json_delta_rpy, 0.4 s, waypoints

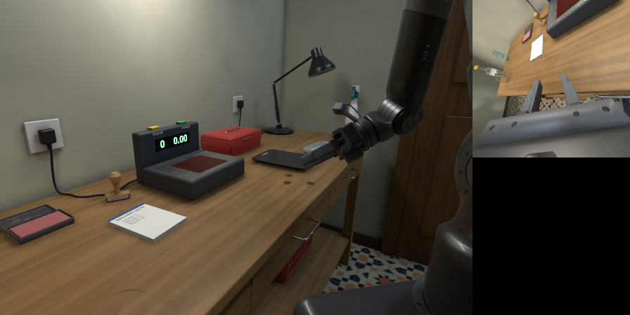R 440 64 279, 18 85 -49, 76 -43 -48, 40. Camera -142 342 480, 94 -18 -29, -18 -98 0

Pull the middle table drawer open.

{"arm": {"position": {"x": -1.7, "y": -65.0, "z": -69.7}, "rotation": {"roll": 8.0, "pitch": 21.3, "yaw": -13.0}}}
